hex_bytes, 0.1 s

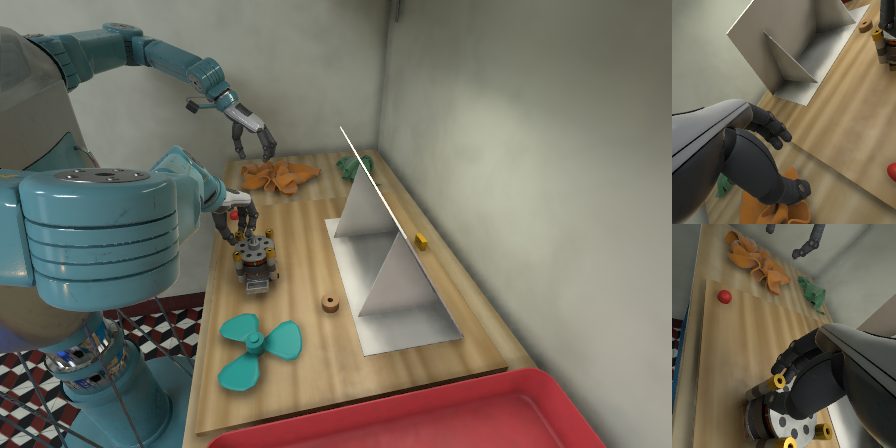R -207 435 546, 0 100 -1, 48 1 88, 20, tips 15 28 124, 25 63 125, 6 63 125. L -222 380 826, 0 100 0, -98 0 20, 53, tips 15 -13 124, 24 -80 125, 6 -81 125. Base. Camera 547, 0 60 80, 100 -1 0

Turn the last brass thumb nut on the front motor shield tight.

8067FD7FF8017FC65BCA0800800800800800800800800800800800800800800800731800800800800800800800800800800800800
